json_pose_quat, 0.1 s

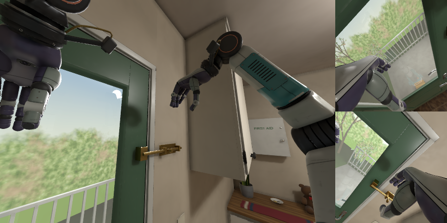R 273 -397 1776, 30 0 -96, 96 0 30, 65, tips 15 7 122, 21 87 123, 4 88 123, -12 88 120, -28 90 104. L 376 -71 1694, 0 0 -100, -100 0 0, 93, tips 15 10 122, 21 -103 119, 4 -105 123, -13 -106 119, -28 -102 98. Camera 78 -66 1674, 60 -77 20, -79 -62 0
{"right": {"position": [0.273, -0.397, 1.776], "rotation": [0.107, 0.700, 0.699, 0.105], "gripper": 0.065, "thumb": [0.015, 0.007, 0.122], "index": [0.021, 0.087, 0.123], "middle": [0.004, 0.088, 0.123], "ring": [-0.012, 0.088, 0.120], "little": [-0.028, 0.090, 0.104]}, "left": {"position": [0.376, -0.071, 1.694], "rotation": [0.001, 0.707, -0.707, 0.000], "gripper": 0.093, "thumb": [0.015, 0.010, 0.122], "index": [0.021, -0.103, 0.119], "middle": [0.004, -0.105, 0.123], "ring": [-0.013, -0.106, 0.119], "little": [-0.028, -0.102, 0.098]}}

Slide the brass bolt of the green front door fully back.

{"right": {"position": [0.281, -0.410, 1.753], "rotation": [0.161, 0.689, 0.687, 0.163], "gripper": 0.049, "thumb": [0.015, 0.013, 0.122], "index": [0.021, 0.077, 0.123], "middle": [0.004, 0.077, 0.123], "ring": [-0.012, 0.077, 0.120], "little": [-0.028, 0.081, 0.107]}, "left": {"position": [0.375, -0.070, 1.694]}}
